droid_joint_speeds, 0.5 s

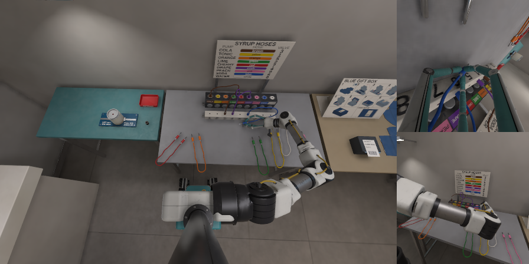R joints 30 63 -46 78 122 -57 -90, 551 -358 23, 28 71 -64, 13 63 76, 10, tips 0 -10 198, 8 4 199, -14 7 199. Torso joints 494. Base. Head 0 68. Camera 32 -12 1144, 37 1 -93, 0 -100 -1

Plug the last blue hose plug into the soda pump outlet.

[-0.01, 0.03, 0.00, 0.05, 0.01, 0.02, 0.02, 1.00, 0.000, 0.000, 0.000, 0.000, 0.000, 0.000, 0.001, 0.003, 0.000, 0.000, 0.000, 0.000, 0.000, 0.00, 0.00]
